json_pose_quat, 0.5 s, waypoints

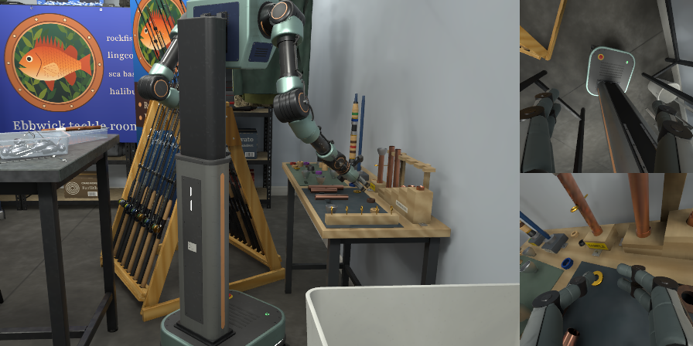R 399 -387 53, 83 -7 -55, -30 -89 -35, 30, tips 0 -25 145, 12 23 146, -12 23 146. L 145 191 115, -10 -20 -97, 15 -97 19, 126, tips 0 75 145, 12 -74 147, -12 -74 147. Base. Camera -1236 -1199 496, 75 62 -22, 64 -77 1
{"right": {"position": [0.399, -0.387, 0.053], "rotation": [0.081, -0.851, 0.223, -0.469], "gripper": 0.030, "thumb": [0.000, -0.025, 0.145], "index": [0.012, 0.023, 0.146], "middle": [-0.012, 0.023, 0.146]}, "left": {"position": [0.145, 0.191, 0.115], "rotation": [0.098, 0.991, 0.072, -0.056], "gripper": 0.126, "thumb": [0.000, 0.075, 0.145], "index": [0.012, -0.074, 0.147], "middle": [-0.012, -0.074, 0.147]}, "base": [0.000, 0.000, 0.000]}

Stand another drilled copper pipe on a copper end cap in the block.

{"right": {"position": [0.408, -0.299, 0.050], "rotation": [0.071, -0.927, 0.305, -0.208], "gripper": 0.031, "index": [0.012, 0.022, 0.146]}}
